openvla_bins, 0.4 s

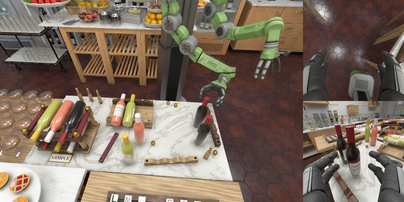R 333 -8 888, -62 70 -35, -76 -43 50, 77, tips 19 -47 147, 18 46 146, -18 47 146, -18 -47 146. L 680 -159 900, 19 89 42, -87 35 -34, 126, tips 18 74 147, 18 -74 147, -18 -74 147, -18 74 147. Base. Camera 809, 0 -69 -73

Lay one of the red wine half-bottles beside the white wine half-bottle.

128 145 146 135 116 127 156 128 128 128 128 128 128 128 128 128 128 128 128 128 128 128 128 128 128 255 128 128 128 128 128 128 128 128 128 128 128 128 128 128 128
